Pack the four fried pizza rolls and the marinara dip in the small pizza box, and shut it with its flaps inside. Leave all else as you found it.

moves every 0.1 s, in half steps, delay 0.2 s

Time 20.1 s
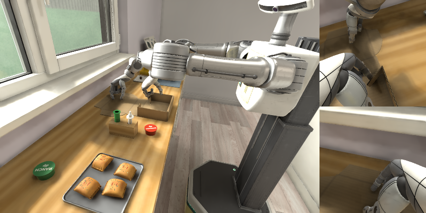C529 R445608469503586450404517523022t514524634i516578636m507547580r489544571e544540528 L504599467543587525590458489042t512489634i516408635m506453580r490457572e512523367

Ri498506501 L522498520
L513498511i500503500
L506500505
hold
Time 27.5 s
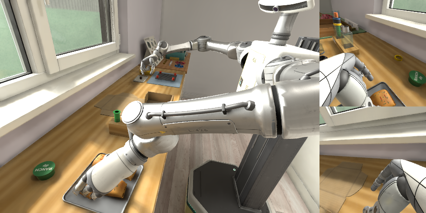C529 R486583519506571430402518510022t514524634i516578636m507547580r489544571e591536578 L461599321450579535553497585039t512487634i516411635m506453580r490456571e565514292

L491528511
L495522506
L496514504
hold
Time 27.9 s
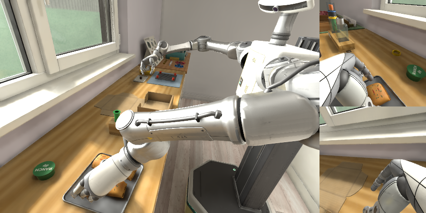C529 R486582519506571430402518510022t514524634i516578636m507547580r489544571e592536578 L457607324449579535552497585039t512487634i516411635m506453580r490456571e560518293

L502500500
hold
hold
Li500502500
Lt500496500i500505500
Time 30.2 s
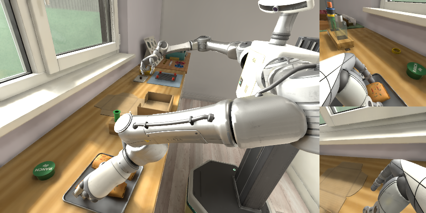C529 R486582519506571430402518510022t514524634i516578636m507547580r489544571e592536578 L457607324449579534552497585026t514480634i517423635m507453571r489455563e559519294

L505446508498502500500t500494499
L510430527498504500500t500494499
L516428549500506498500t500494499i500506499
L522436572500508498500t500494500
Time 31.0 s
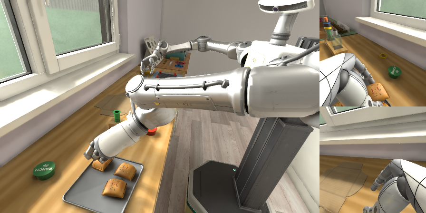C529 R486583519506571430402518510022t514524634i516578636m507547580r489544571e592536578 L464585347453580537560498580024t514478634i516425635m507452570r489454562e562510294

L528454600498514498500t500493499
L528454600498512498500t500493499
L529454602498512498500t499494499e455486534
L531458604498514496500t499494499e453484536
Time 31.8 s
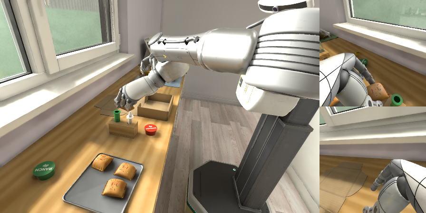C529 R486582519506571430402518510022t514524634i516578636m507547580r489544571e592536578 L476569390463583542574499567022t514478634i517426635m507452570r489454562e546506307

L531518604500514498500t499494499e432510572
L531526604498514498500t499494499e432512576
L533528604498514498500t499494499
L531528604498514498500t499494499
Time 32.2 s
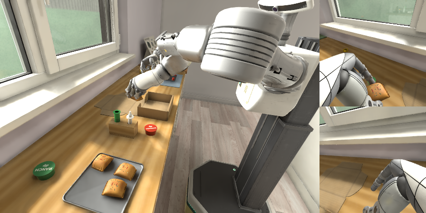C529 R486583519506571430402518510022t514524634i516578636m507547580r489544571e592536578 L483573413469584544581499559022t514478634i517426635m507452570r489454562e532507322

L531530602498514498500t499494499
L531530602498514498500t499494499i500506499
L531528604498514498500t499494499
L531528602498514498500t499494499e462524601
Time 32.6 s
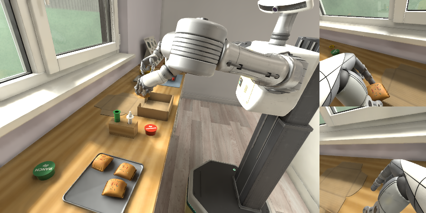C529 R486583519506571430402518510022t514524634i516578636m507547580r489544571e592536578 L489580435475586545586499551022t514478634i516426635m507452570r489454562e520512341

L531528602500514498500t499494499i501507499e470522601
R502498498 L530526598500512498500t499494499
L527524588498512498500t499493499
L521518564500510498500t499493499
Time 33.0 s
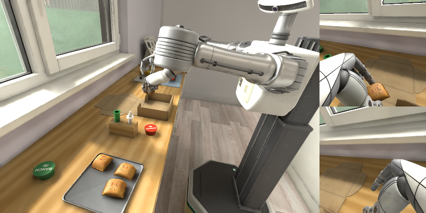C529 R486583519506571430402518510022t514524634i516578636m507547580r489544571e592536578 L495586455480587546590498543022t514478634i516426635m507452570r489454562e513516363

L513512541500506500500t499493499
L507504517t499493499
Lt499494499
Lt498494499
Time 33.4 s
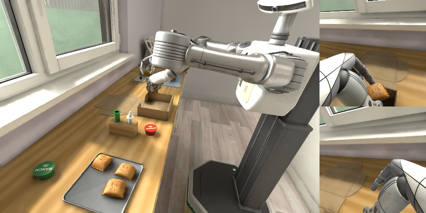C529 R486583519506571430402518510022t514524634i516578636m507547580r489544571e592536578 L498589466483587545592498539022t514477634i516426635m507452570r489454562e512519373

Lt498494499
Lt498494499
Lt498494499
L502498496t498494499
L501498494t498494499
Lt498494499
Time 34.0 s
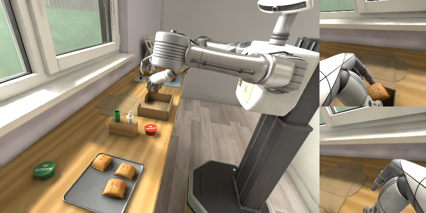C529 R486583519506571430402518510022t514524634i516578636m507547580r489544571e592536578 L498589465483587546592498539022t514477634i516426635m507452570r489454562e512519373

Lt498494499
Lt498494499
Lt498494499
L500506496500502500500t498495500i501506499
L500522496500504500500t498495500i501505499m500500501r500500501
L498542494500504500500t498496499
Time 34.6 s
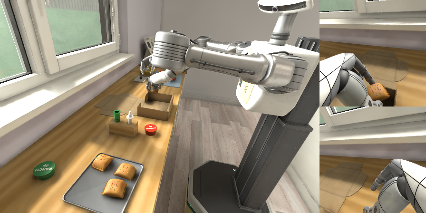C529 R486583519506571430402518510022t514524634i516578636m507547580r489544571e592536578 L498590465483587546592498538022t514478634i516426635m507452570r489454562e512519372

L498560496500504500500t498496499i501504499m500500502r500501502
L500564496t498496499
L502556496t498495499i500503499
L502540498t498495499m500501501r500500501
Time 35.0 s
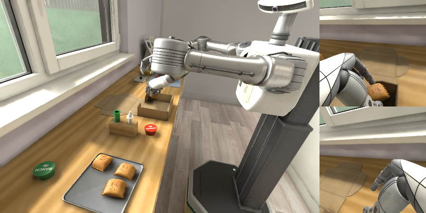C529 R486583519506571430402518510022t514524634i516578636m507547580r489544571e592536578 L497602464484588546593498536023t514479634i517426635m507452571r489455564e511527373

L502524498t498495499
L502510496t498496499m500500501
L502502496t498496500
Lt498496500m500500501
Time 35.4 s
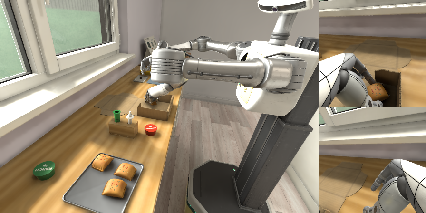C529 R486583519506571430402518510022t514524634i516578636m507547580r489544571e592536578 L497608464484588546593498536022t514478634i517426635m507453572r489455564e511531373

Lt498496500
Lt498496499
Lt499498500i500502500
Lt500500499i500501500
Lt500501500i500499500
L502500500
Lt500501500i500499500
L502498498t500501500i500499500
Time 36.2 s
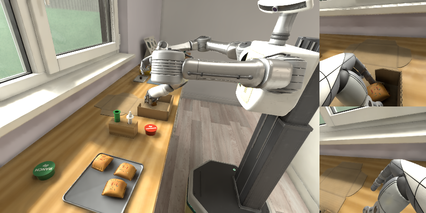C529 R486583519506571430402518510022t514524634i516578636m507547580r489544571e592536578 L498608464484588546593498536025t514480634i517424635m507453573r489455565e511531373

Lt499504500i500494500
Li500491500m500500503r500501503
Li500494500m500500505r500501505
Lt500501500m500500505r500501505
Lt500499500
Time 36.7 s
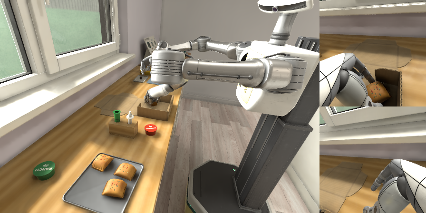C529 R486583519506571430402518510022t514524634i516578636m507547580r489544571e592536578 L498608464484588546593498536032t513483634i517417635m507453575r489456566e511531373

Lm500500502r500500502
L504496500
L504490500
L504476500
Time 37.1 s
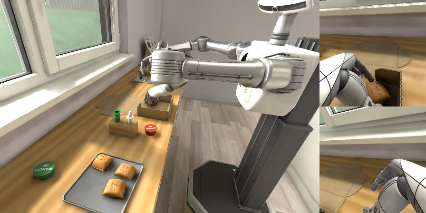C529 R486583519506571430402518510022t514524634i516578636m507547580r489544571e592536578 L498608464484588546593498536032t513483634i517416635m507453579r489456571e511531374

L504458498
L503442490
L500434478502496500500
L499438458502490500500
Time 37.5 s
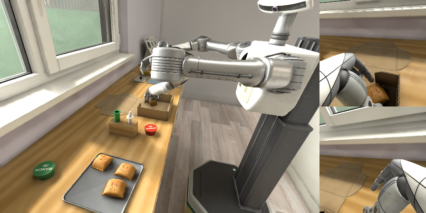C529 R486583519506571430402518510022t514524634i516578636m507547580r489544571e592536578 L498602464484587546593498536032t513483634i517416635m507453580r489456571e511526372

L498452434500482500500
L497466412500478500500
L496476398500474500500
L495482392500472502500
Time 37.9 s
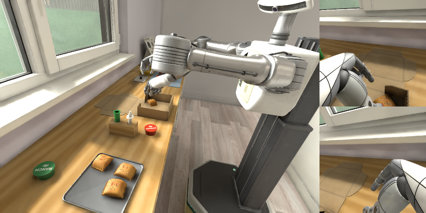C529 R486583519506571430402518510022t514524634i516578636m507547580r489544571e592536578 L497590454480587545589498545032t513483634i517416635m507453580r489456571e513519362

L495484390500472502500
L495484390500472500500
L495484390500472500500e530484429
L495486390500470500500e534482427
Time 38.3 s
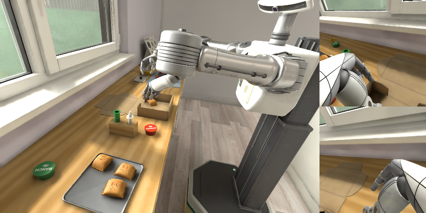C529 R486583519506571430402518510022t514524634i516578636m507547580r489544571e592536578 L495586431470586541579498561032t513483634i517416635m507453580r489456571e518515345

L495484392500470500500e538482427
L495486390498472500500
L495492390498472502500
L493498390500470502500
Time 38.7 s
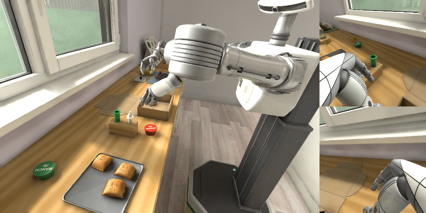C529 R486583519506571430402518510022t514524634i516578636m507547580r489544571e592536578 L493582405462586533563498578032t513483634i517416635m507453580r489456571e526511329

L493502392500470500500
L495508392500472500500
L495510394500472502500
L495510392500472502500e550496452
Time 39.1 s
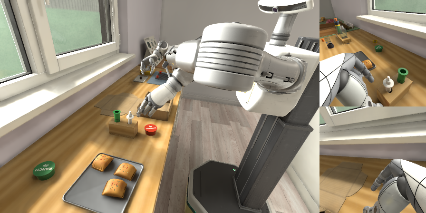C529 R486583519506571430402518510022t514524634i516578636m507547580r489544571e592536578 L491583382455586525545498589032t513483634i517416635m507453580r489456571e537511314

L495508392500472500500
L495508394500472500500
L493510394500472502500
L493508394498472502500
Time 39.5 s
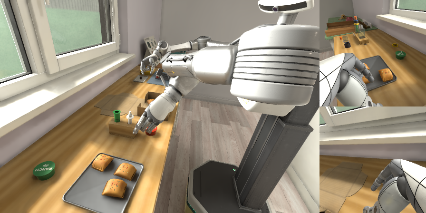C529 R486583519506571430402518510022t514524634i516578636m507547580r489544571e592536578 L489585358450585516526497597032t513483634i517416635m507453580r489456571e549510302

L493508394498470500500
L494508400500472500500
L494506408500476502500
L498504424500480502500
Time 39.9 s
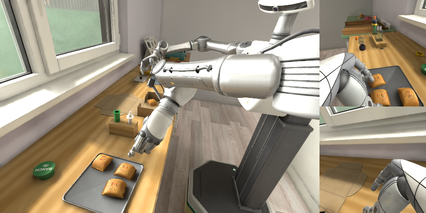C529 R486583519506571430402518510022t514524634i516578636m507547580r489544571e591536578 L487588336448585505505498600032t513483634i517416635m507453580r489456571e559510295

L500502448500486502500
L500502474500492500500
L501500490
hold
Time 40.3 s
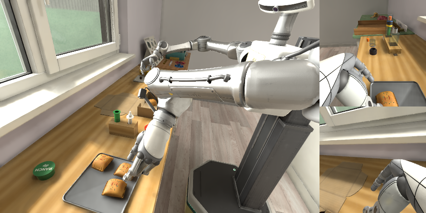C529 R486582519506571430402518510022t514524634i516578636m507547580r489544571e591536578 L486589323447585500495497600032t513483634i517416635m507453580r489456571e564510293

hold
L502496502
hold
hold
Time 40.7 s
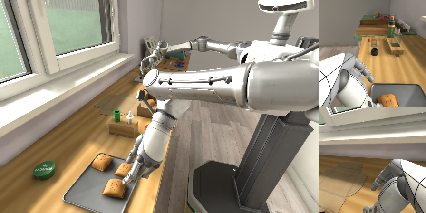C529 R486583519506571430402518510022t514524634i516578636m507547580r489544571e591536578 L486589323447585499494497600032t513483634i517416635m507453580r489456571e564510293

L500498504
hold
L502496502
hold
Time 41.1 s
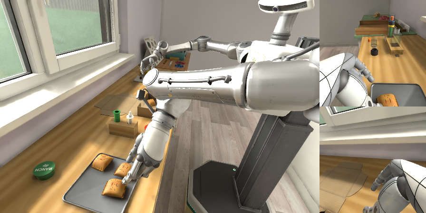C529 R486583519506571430402518510022t514524634i516578636m507547580r489544571e591536578 L486589324447585499494497600032t513483634i517416635m507453580r489456571e564510293

hold
L492510501t500502500i500498500
L480526500
L466542499e459514519
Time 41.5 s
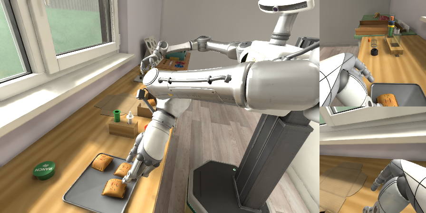C529 R486582519506571430402518510022t514524634i516578636m507547580r489544571e591536578 L485590324447585499494497600033t513483634i517415635m507453580r489456571e563511293

L460552497e452522524
L468548499
L484542499
L494536499
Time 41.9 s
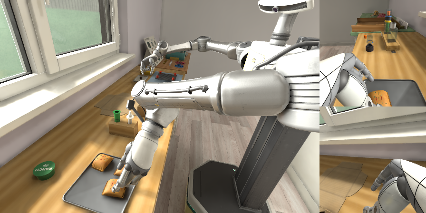C529 R486583519506571430402518510022t514524634i516578636m507547580r489544571e591536578 L477601323447585499494497600034t513484634i517414635m507453580r489456571e555515297

L498530498
L500524500
L500516502
L500506500
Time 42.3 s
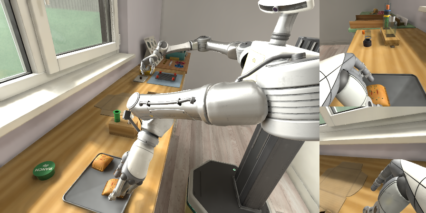C529 R486583519506571430402518510022t514524634i516578636m507547580r489544571e592536578 L476607323447585499494497600034t513484634i517414635m507453580r489456571e552518298

hold
hold
hold
hold
hold
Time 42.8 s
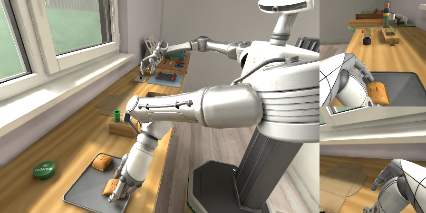C529 R486583519506571430402518510022t514524634i516578636m507547580r489544571e592536578 L476608323447585499494497600034t513484634i517414635m507453580r489456571e552519299

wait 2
L502500500t501497500i500503500
Lt501495500i500505500
L502498500
Li500504500
Lt500499500i500502500
Lt500497499i500504499m500500497r500500497
Lt500496499
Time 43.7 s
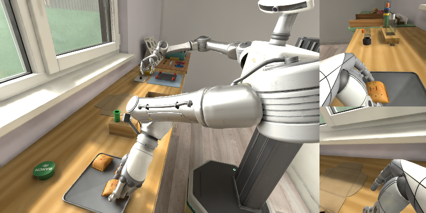C529 R486583519506571430402518510022t514524634i516578636m507547580r489544571e591536578 L476608323447585499494497600029t513481634i516418635m507453580r489456571e552519299

Lt500495500i500505500m500500496r500500497
Lt500495500m500500497r500500497
Lt500496500m500500497
Lt500494499i501506499m500500497r500499498
hold
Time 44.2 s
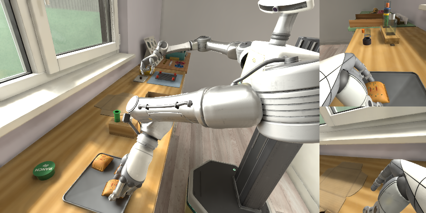C529 R486583519506571430402518510022t514524634i516578636m507547580r489544571e591536578 L476608323447585499494497600027t514480634i516420636m507453575r489456567e552519299

hold
hold
L502494500
L502486500
L504468504
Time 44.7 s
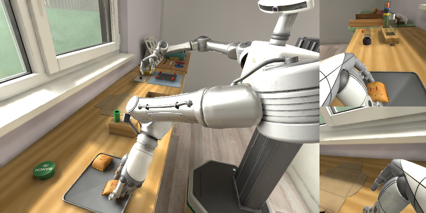C529 R486583519506571430402518510022t514524634i516578636m507547580r489544571e592536578 L476608323447585499494497600025t514479634i517421635m507453572r489455565e552519299

L505446510498502500500
L508434527498506498500t499495500r500500499
L514436553498510494500t499496500
L520444577497514492500t499496500
